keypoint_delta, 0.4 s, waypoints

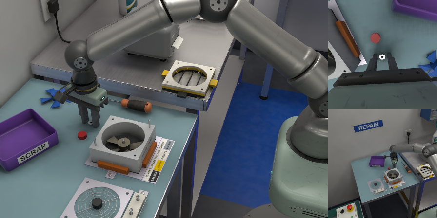R -209 774 853, 0 100 0, -87 0 50, 29. Base. Camera 1586, 0 65 76, 100 0 0

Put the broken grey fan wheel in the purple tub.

R500478500500500500500500500
